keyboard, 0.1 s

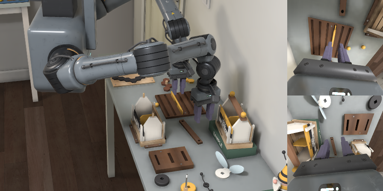R 235 993 1428, 0 100 0, -92 0 -40, 38. L 167 1067 1731, 0 100 -1, -97 -1 -25, 22. Base. Camera 1165, 1 53 85, 100 -2 0

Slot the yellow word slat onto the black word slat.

L> f18 w1
